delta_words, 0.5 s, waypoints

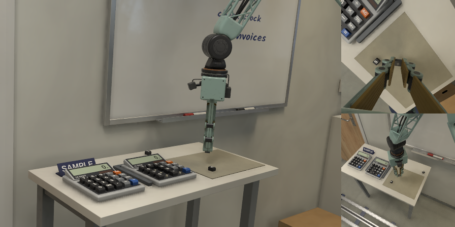R 161 371 1450, 1 100 1, 10 -1 99, 19. Base. Camera 1248, 1 19 98, 100 -8 0

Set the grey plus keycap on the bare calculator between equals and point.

R left 37 up 6 near 66 tipnear 1 ccw 52 close 19 B499500500
